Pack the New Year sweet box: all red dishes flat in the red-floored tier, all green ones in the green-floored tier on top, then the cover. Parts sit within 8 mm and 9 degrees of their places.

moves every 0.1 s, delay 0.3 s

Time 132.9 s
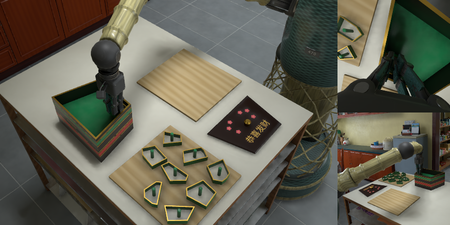C548 R455727462500600500417500556011e498649572

hold
hold
R501500499500500500510
R501500500500500500507
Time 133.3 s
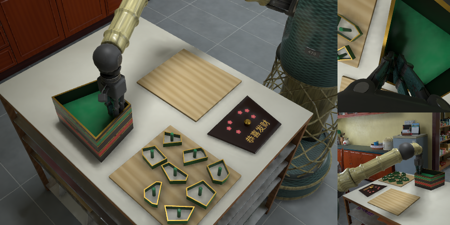C548 R456730462500600500417500556011e498650572

R501499500
hold
R501497499
R501489498
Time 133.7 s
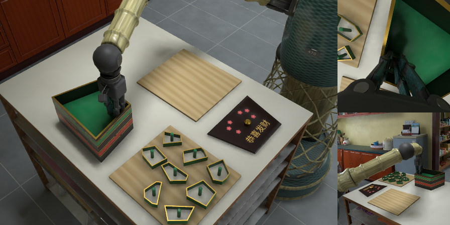C548 R456730462500600500417500556018e498650572

R504479495500499500510
R515474481500495500500e506490487
R525476465500489500500e508492473
R531484454500479500500e509496462
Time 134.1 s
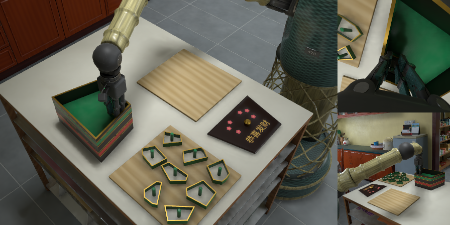C548 R456727461500600500417500556018e499648571

R533493452500471500500e510500461
R533498454500468500500e510504461
R531499454500467500500e511506461
R531500454500466500500e511509461
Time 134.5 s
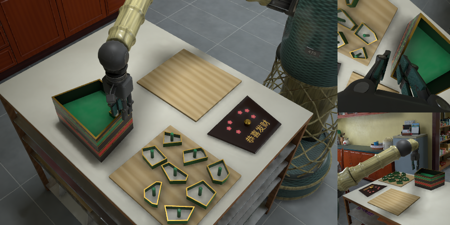C548 R464719448500600500409500541028e502646561

R532500455500466500500
R532500456499466500500
R532499455499466500500
R531499455499466500500e518511459
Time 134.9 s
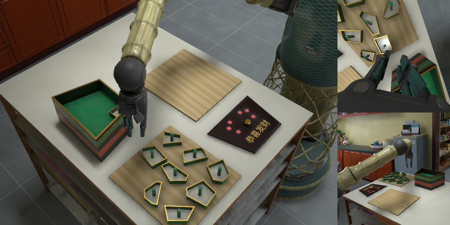C548 R478718429500600501400500493028e507648544

R531500454500466500500e521514459
R531501455500466500500e523515459
R532502455499466500500
R531507456499466500500
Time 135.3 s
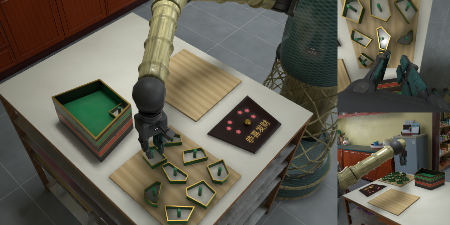C548 R493718407500600500420500440028e517654522

R529513458499467500500
R525525463500469500500
R520534470500473500500e522528472
R514537481499481500500e510527483
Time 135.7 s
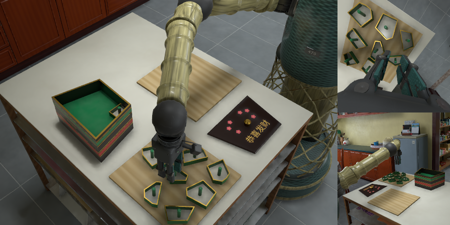C548 R505719390500600500454500411028e526658508

R507534490499489500500
R502525497
R501516499499498501500
R500508500
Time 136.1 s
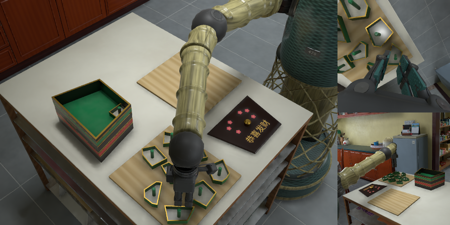C548 R514734376500600500494500400028e535672494

R500503501500500500500
hold
hold
R500507499
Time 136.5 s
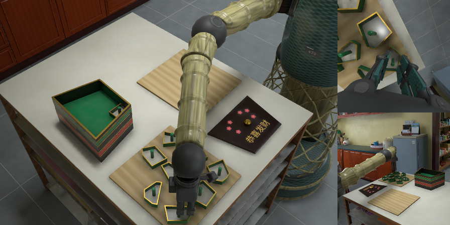C548 R514740375500600500497500400028e535673494

R499515498
R500517498
R500513499
R501506500
